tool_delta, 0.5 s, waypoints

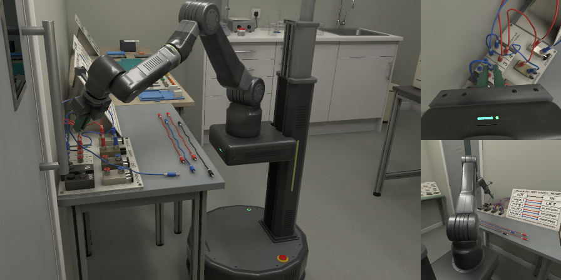R -375 439 1161, -48 82 32, 56 0 83, 11. Base. Camera 590, 1 38 93, 100 -4 0

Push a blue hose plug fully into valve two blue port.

R504479563494507508489 B500500500
